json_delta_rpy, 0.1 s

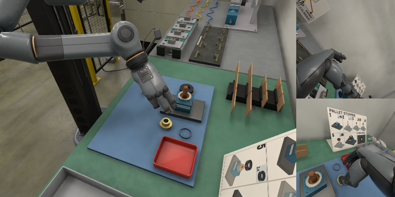R 451 -451 983, 36 15 -92, 39 -92 0, 38, tips 17 19 123, 26 74 125, 6 74 124, -13 40 66. L 423 214 1155, 4 -99 17, -100 -4 0, 96, tips 17 13 122, 29 -106 124, 6 -107 125, -18 -107 121. Base. Camera 446 -858 1379, -9 72 -69, 99 10 -3

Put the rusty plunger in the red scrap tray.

{"right": {"position": {"x": 2.4, "y": 13.7, "z": 3.6}, "rotation": {"roll": 2.1, "pitch": -4.6, "yaw": -0.2}}}
